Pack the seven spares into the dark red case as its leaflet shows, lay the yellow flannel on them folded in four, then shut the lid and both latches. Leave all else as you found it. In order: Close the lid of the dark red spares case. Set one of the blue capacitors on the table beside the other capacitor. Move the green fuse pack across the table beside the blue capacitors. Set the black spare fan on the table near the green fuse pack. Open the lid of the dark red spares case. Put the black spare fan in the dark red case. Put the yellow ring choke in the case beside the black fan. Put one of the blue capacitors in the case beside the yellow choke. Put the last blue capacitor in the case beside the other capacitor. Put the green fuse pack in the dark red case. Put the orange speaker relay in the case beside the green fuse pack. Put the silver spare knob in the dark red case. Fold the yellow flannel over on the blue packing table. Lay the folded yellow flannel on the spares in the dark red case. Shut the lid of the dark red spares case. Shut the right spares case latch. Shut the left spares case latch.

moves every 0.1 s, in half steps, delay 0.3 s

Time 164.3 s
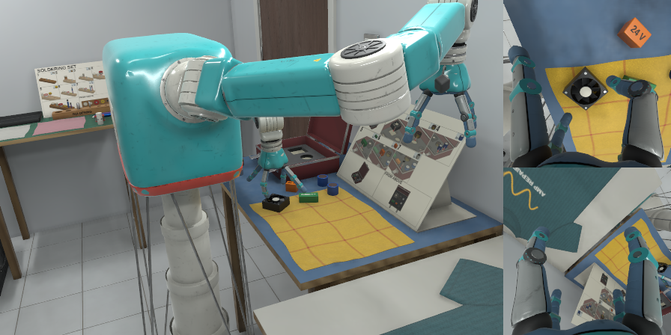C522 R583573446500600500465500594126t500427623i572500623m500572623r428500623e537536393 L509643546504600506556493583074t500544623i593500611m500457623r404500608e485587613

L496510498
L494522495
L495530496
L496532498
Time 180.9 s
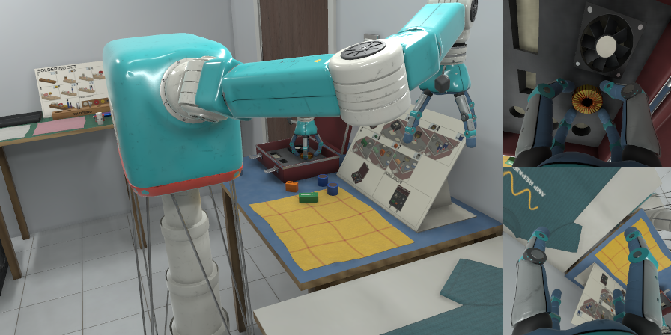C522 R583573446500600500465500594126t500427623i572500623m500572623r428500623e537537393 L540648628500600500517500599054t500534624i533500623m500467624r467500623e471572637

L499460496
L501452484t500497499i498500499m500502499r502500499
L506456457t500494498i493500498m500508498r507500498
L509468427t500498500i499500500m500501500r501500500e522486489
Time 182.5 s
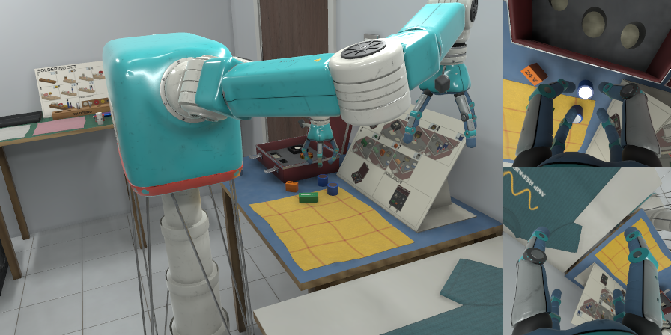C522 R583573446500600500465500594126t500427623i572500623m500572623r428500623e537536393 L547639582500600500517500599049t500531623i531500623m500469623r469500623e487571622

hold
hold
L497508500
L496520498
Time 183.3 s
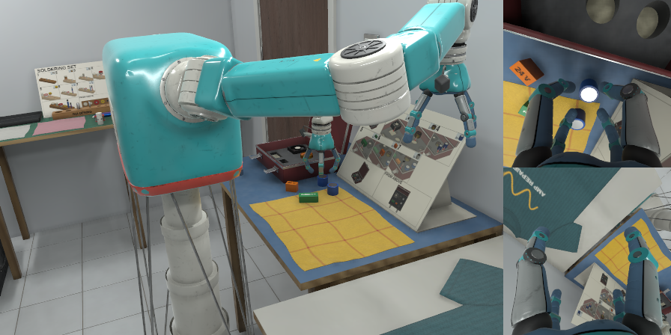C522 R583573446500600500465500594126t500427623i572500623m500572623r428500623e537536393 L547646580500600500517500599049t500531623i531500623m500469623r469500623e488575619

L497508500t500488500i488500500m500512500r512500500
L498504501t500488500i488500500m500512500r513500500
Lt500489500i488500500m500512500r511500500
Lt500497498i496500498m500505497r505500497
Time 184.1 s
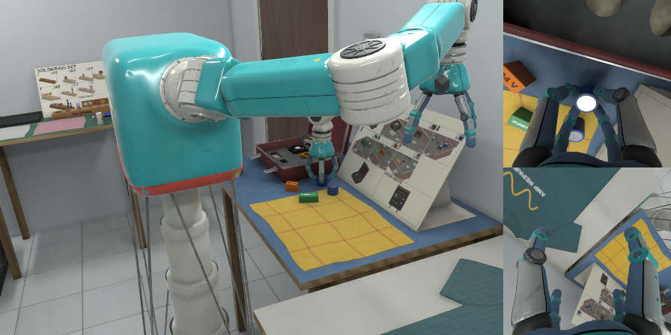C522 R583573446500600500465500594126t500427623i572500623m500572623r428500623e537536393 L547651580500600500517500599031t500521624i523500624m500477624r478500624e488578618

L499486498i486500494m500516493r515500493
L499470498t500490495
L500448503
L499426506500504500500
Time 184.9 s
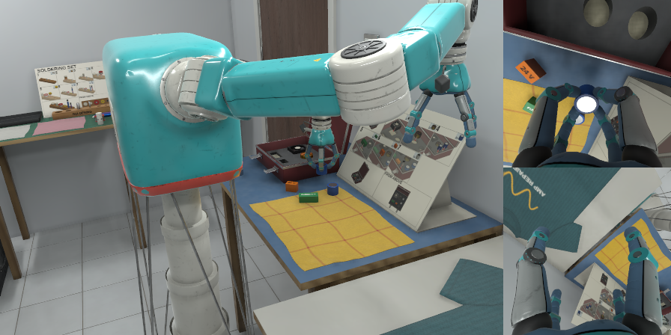C522 R583573446500600500465500594126t500427623i572500623m500572623r428500623e537536393 L547639581500600500519500598030t500521622i522500622m500478623r479500623e488573621

L502496595500510500500
L501516588500508500500
L499532567
L499544543
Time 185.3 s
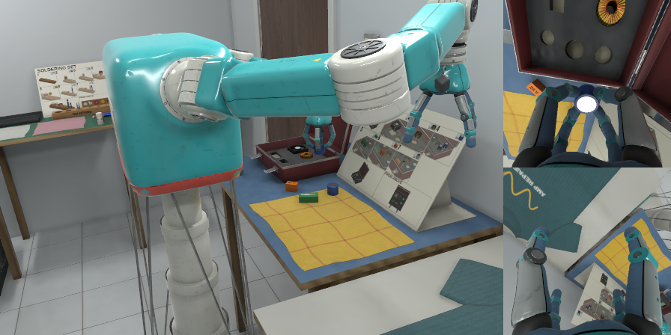C522 R583573446500600500465500594126t500427623i572500623m500572623r428500623e537536393 L548630598500600500527500596030t500521622i522500622m500478623r479500623e484565629

L500546520
L497538507
L497522500
L499508498
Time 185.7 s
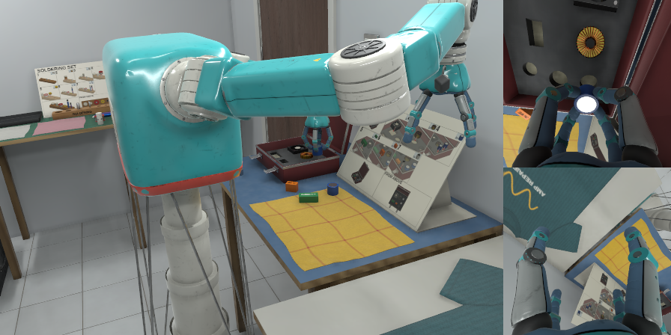C522 R583573446500600500465500594126t500427623i572500623m500572623r428500623e537536393 L548638611500600500530500595030t500521622i522500622m500478623r479500623e480567632

hold
hold
hold
L500502500
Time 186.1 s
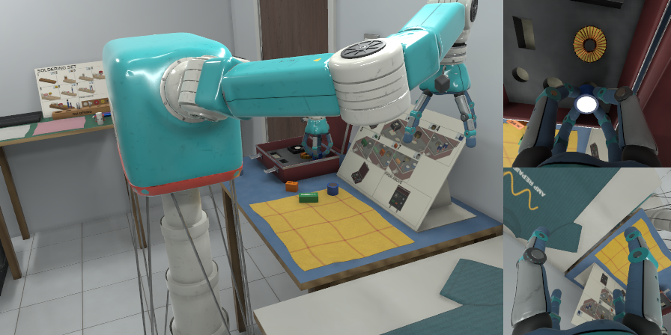C522 R583573446500600500465500594126t500427623i572500623m500572623r428500623e537536393 L548642611500600500530500595030t500521622i522500622m500478623r479500623e480570631

L503506500
L500514500
L500518500
L499520498
L499518498
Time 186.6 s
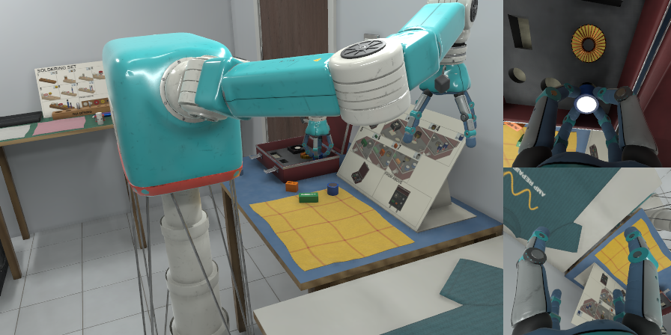C522 R583573446500600500465500594126t500427623i572500623m500572623r428500623e537536393 L548644612500600500530500595030t500521622i522500622m500478623r479500623e480570630

L497510500
L497502500
hold
hold
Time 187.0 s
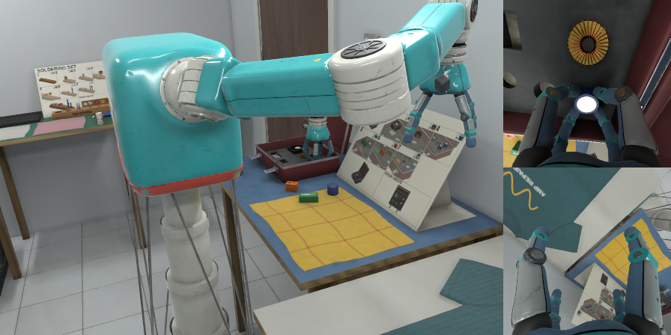C522 R583573446500600500465500594126t500427623i572500623m500572623r428500623e537536393 L548649611500600500530500595030t500521622i522500622m500478623r479500623e481573629

Lt500495498i492500497m500508497r508500497
Lt500499500i499500500m500501500r501500500
Lt500501500i501500500m500499500r499500500
Lt500503500i502500500m500497500r497500500
Li502500500
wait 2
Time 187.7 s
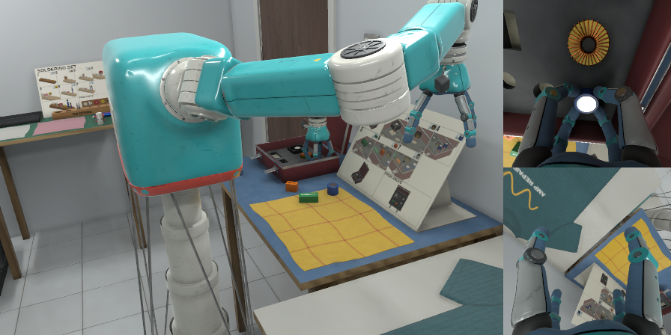C522 R583573446500600500465500594126t500427623i572500623m500572623r428500623e537536393 L548649612500600500530500595032t500522623i523500623m500477623r478500623e481573629

hold
L500492500i502500500r499500500
L500482500
L499466498t500501500i501500500r499500500
L499452491
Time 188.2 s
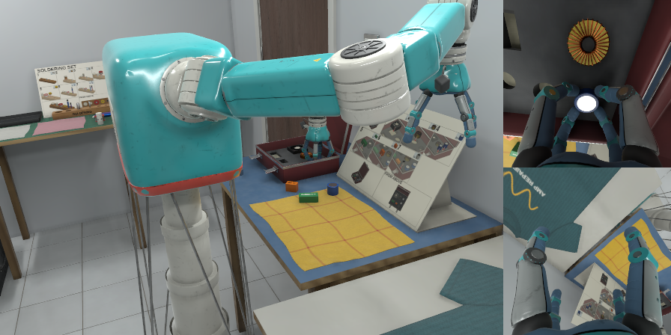C522 R583573446500600500465500594126t500427623i572500623m500572623r428500623e537536393 L548649612500600500530500595036t500524623i524500623m500475623r476500622e481573628

L502450472t500507500i505500500m500494500r494500500
L504458440
L507472417
L507486404
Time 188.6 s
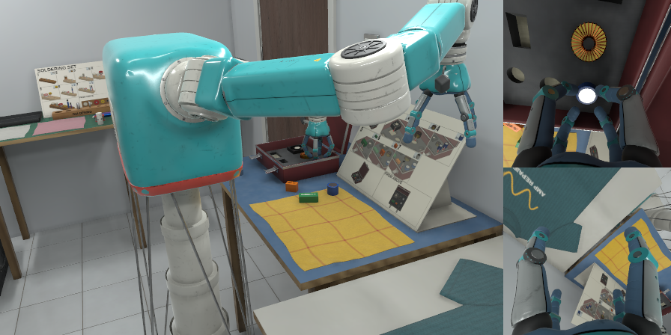C522 R583573446500600500465500594126t500427623i572500623m500572623r428500623e537536393 L548643611500600500530500595037t500525623i526500623m500474623r475500623e480570630

L505494400
L507496399i501500500
L507498404
L506500409
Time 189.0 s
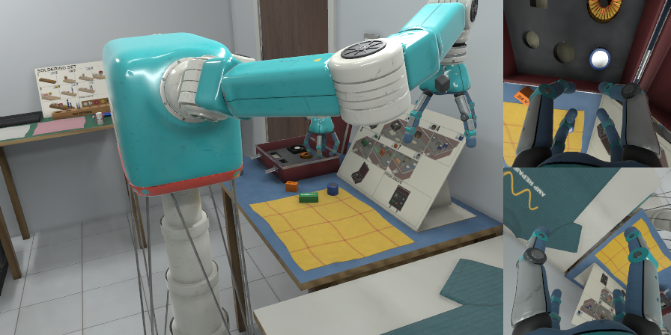C522 R583573446500600500465500594126t500427623i572500623m500572623r428500623e537536393 L550637595500600500530500595049t500531623i530500623m500469623r470500623e485569626

L505504420
L504510433
L502516452
L499522471
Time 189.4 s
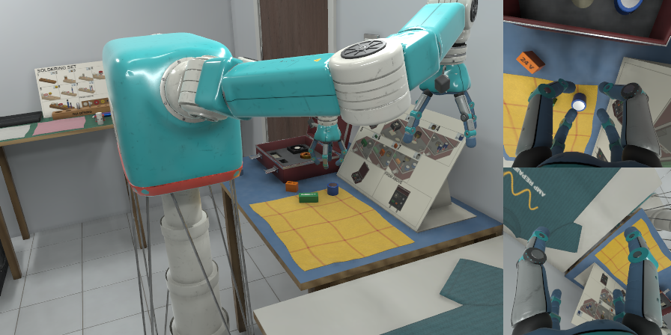C522 R583573446500600500465500594126t500427623i572500623m500572623r428500623e537536393 L552637573500600500530500595049t500531623i531500623m500469623r469500623e493571615

L499520488
hold
hold
hold
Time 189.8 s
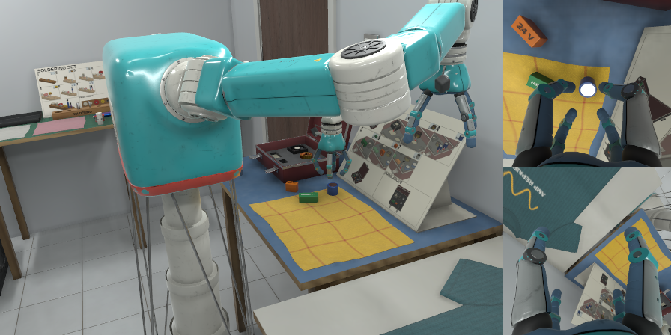C522 R583573446500600500465500594126t500427623i572500623m500572623r428500623e537536393 L552641562500600500530500595049t500531623i531500623m500469623r469500623e496573607

L499508498
L498520497
L498528497
L500528500
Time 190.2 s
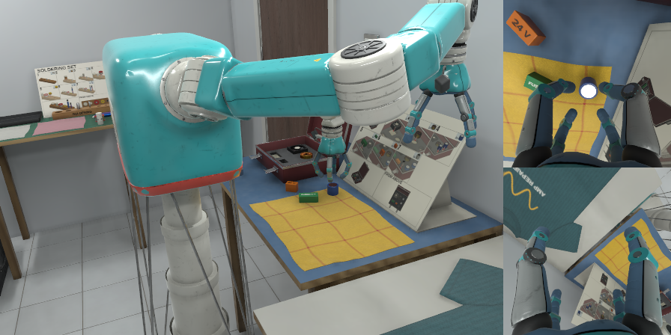C522 R583573446500600500465500594126t500427623i572500623m500572623r428500623e537536393 L552642562500600500530500595049t500531623i531500623m500469623r469500623e496574607

L497522500
L497516500t500497500i496500500m500504500r503500500
L498508501t500489500i488500500m500511500r511500500
L500504500m500511500
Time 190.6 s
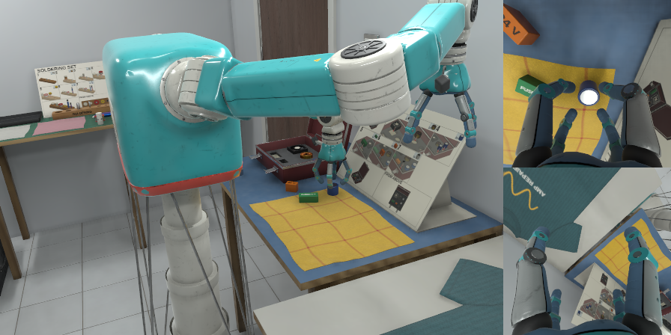C522 R583573446500600500465500594126t500427623i572500623m500572623r428500623e537536393 L553648562500600500530500595049t500531623i531500623m500469623r469500623e496577604

Lt500489500i488500500m500512500r511500500
Lt500498500i496500499m500504499r503500499
Lt500495497i491500495m500509495r509500496
Lt500491494i484500491m500515491r515500492
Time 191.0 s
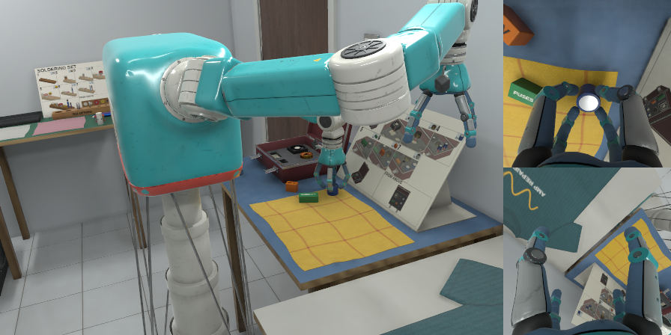C522 R583573446500600500465500594126t500427623i572500623m500572623r428500623e537536393 L552651562500600500530500595034t500523623i523500623m500476623r476500623e496578604

Lt500490495
Li485500493m500514494
L497486500
L497468500
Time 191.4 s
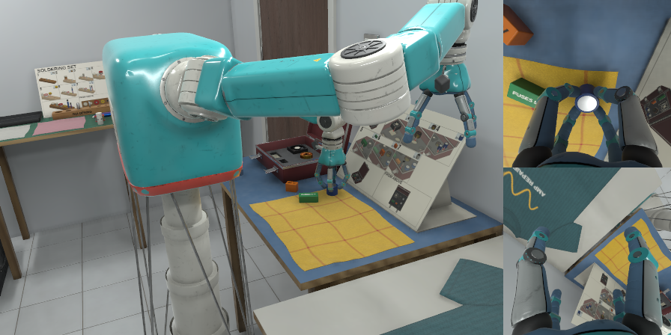C522 R583573446500600500465500594126t500427623i572500623m500572623r428500623e537536393 L552651562500600500530500595030t500522622i521500623m500478622r478500623e496578604

L498444504
L494420509
L485414528
L474426556
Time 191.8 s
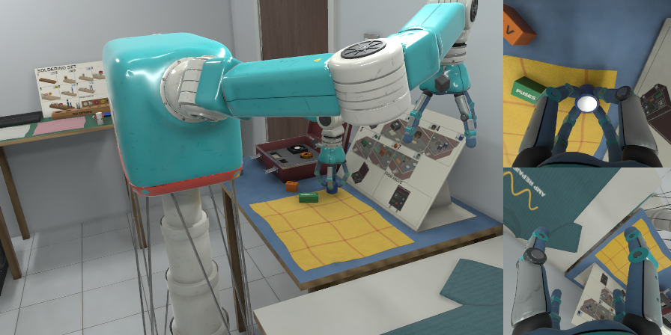C522 R583573446500600500465500594126t500427623i572500623m500572623r428500623e537536393 L552648562500600500530500595030t500521622i521500622m500478622r478500622e496577605

L463450578
L456474590
L454492597
L453498600
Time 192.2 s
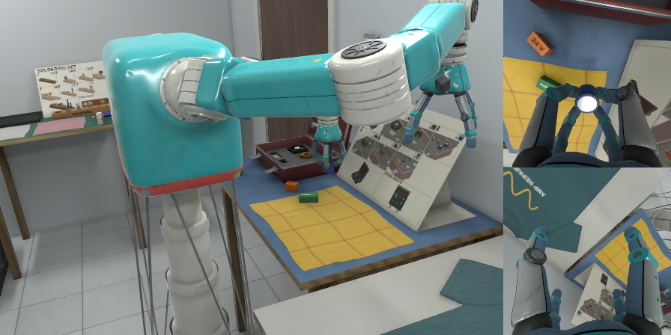C522 R583573446500600500465500594126t500427623i572500623m500572623r428500623e537536393 L550632568500600500530500595030t500521622i521500622m500478622r478500622e494569615

L454504594
L457516587
L467530570
L480544544
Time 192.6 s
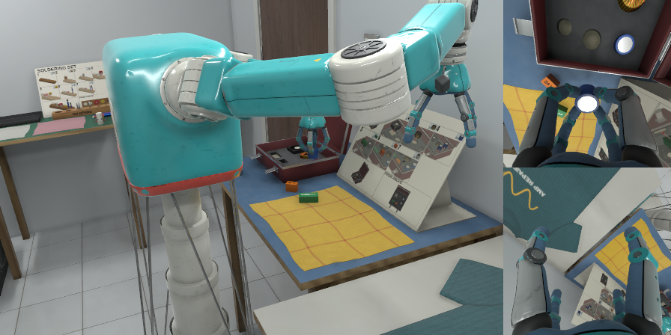C522 R583573446500600500465500594126t500427623i572500623m500572623r428500623e537536393 L540629589501600500530500595030t500521622i521500622m500478622r478500622e481566632

L488546521
L496540508
L498526501
hold
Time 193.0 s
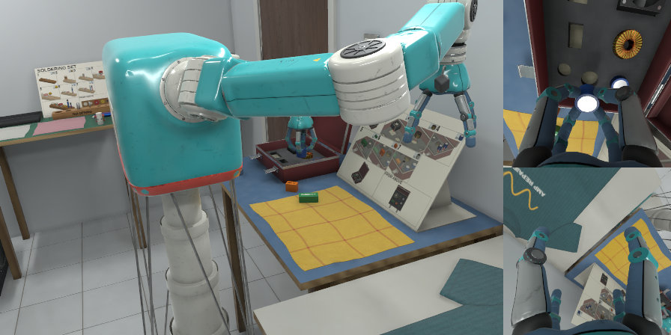C522 R583573446500600500465500594126t500427623i572500623m500572623r428500623e537536393 L533636605500600500530500595030t500521622i521500622m500478622r478500622e470567639

L499498498
hold
hold
L503496500
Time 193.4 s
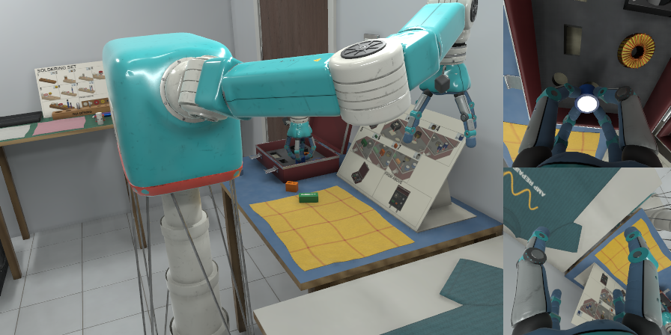C522 R583573446500600500465500594126t500427623i572500623m500572623r428500623e537536393 L533642606500600500530500595030t500521622i521500622m500478622r478500622e470570638

L508498501
L506504501
L501512502
L498518501
L497518500
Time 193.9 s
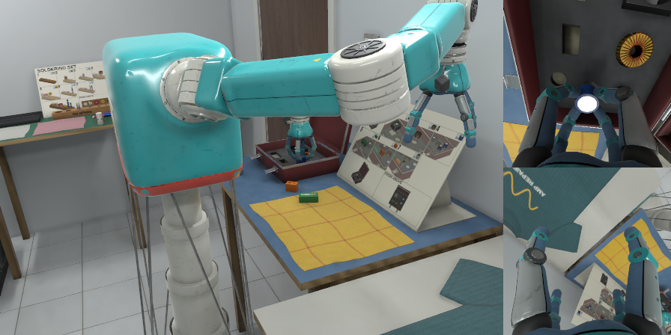C522 R583573446500600500465500594126t500427623i572500623m500572623r428500623e537536393 L534642606500600500530500595030t500521622i521500622m500478622r478500622e470570638

L497516500
L499514498
L499508498
hold
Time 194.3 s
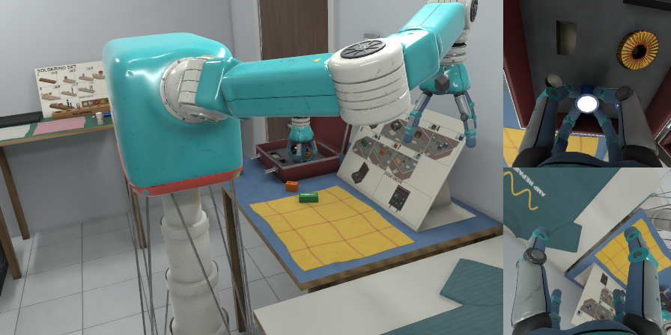C522 R583573446500600500465500594126t500427623i572500623m500572623r428500623e537536393 L534646606500600500530500595030t500521622i521500622m500478622r478500622e471572637

hold
hold
Lt500495498i493500497m500507498r508500497
Lt500501500i499500500m500501500r501500500
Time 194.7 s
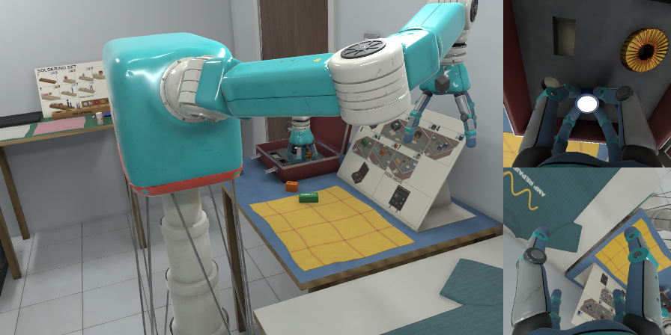C522 R583573446500600500465500594126t500427623i572500623m500572623r428500623e537536393 L534649606500600500530500595030t500521622i521500622m500478622r478500622e471573636

Lt500502500i501500500m500499500r499500500
Lt500502500i502500500m500498500r498500500
hold
hold
L498492501
